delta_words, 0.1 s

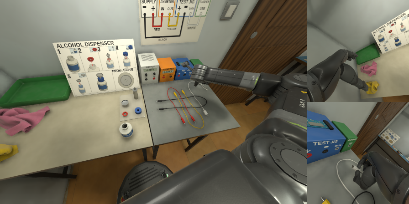R 318 462 522, 10 97 20, 77 -20 61, 0, tips 18 35 105, 19 56 108, 6 45 63, -10 43 56, -22 42 51. L -525 33 163, 0 100 0, 40 0 -92, 96, tips 15 12 123, 21 -106 124, 4 -106 125, -13 -107 122, -28 -104 102. Base. Head -24 48. Camera 513, 2 79 61, 100 -3 0

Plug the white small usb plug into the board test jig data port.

R down 2 away 5 tipaway 1 cw 13t502517492i505479482m500500500r500499500l500500500 L right 1 near 1 B500500500
